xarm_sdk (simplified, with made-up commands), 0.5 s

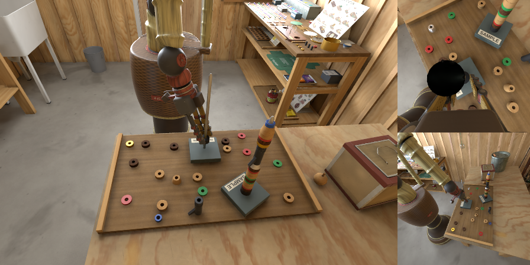R 486 273 97, 5 38 -92, 99 -17 -1, 32. Camera 1018 332 622, -72 -10 -69, -18 98 4
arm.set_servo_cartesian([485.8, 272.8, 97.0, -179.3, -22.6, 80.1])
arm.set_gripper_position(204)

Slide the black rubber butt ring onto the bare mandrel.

arm.set_servo_cartesian([485.9, 272.2, 64.8, -179.4, -22.7, 80.1])
arm.set_gripper_position(283)
